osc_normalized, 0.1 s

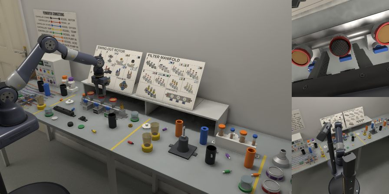R 582 -224 135, 0 0 -100, -1 -100 0, 53. Base. Camera -586 -1347 853, 76 49 -43, 54 -84 -1

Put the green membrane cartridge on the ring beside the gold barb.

[-0.108, -0.017, 0.045, -0.001, -0.002, -0.037, -0.13, 0.000, 0.000, 0.000]
